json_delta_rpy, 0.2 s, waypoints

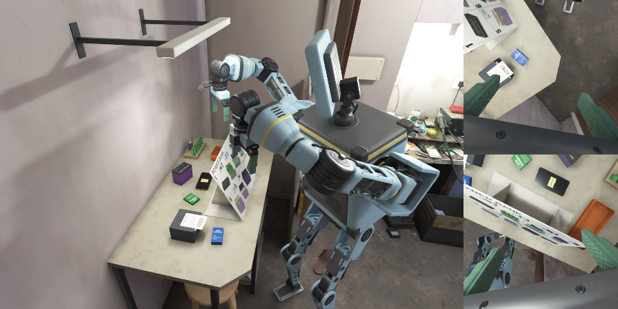R 319 -470 429, 1 0 -100, 0 -100 0, 110. L 429 -58 447, 0 0 -100, 0 100 0, 110. Base. Camera 814 603 973, -38 -74 -55, -89 46 -1

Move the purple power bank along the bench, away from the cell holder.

{"right": {"position": {"x": 0.1, "y": 1.1, "z": 0.4}}, "left": {"position": {"x": 0.2, "y": 1.1, "z": 0.0}}, "base": {"forward": -0.4, "left": -25.2, "turn_left": 0.6}}
